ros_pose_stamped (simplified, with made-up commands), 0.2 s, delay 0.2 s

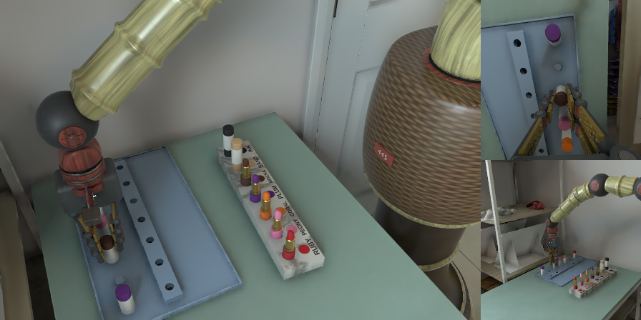R 809 -5 830, 0 -1 -100, 100 -5 0, 21. Base. Camera 799 549 1480, -31 -68 -67, -91 42 0
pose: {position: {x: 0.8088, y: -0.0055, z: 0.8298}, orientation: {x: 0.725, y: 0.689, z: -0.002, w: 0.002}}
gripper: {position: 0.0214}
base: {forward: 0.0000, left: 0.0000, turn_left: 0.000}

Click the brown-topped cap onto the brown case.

pose: {position: {x: 0.8067, y: -0.0062, z: 0.8506}, orientation: {x: 0.725, y: 0.688, z: -0.002, w: 0.002}}
gripper: {position: 0.0000}
base: {forward: 0.0001, left: 0.0001, turn_left: 0.000}
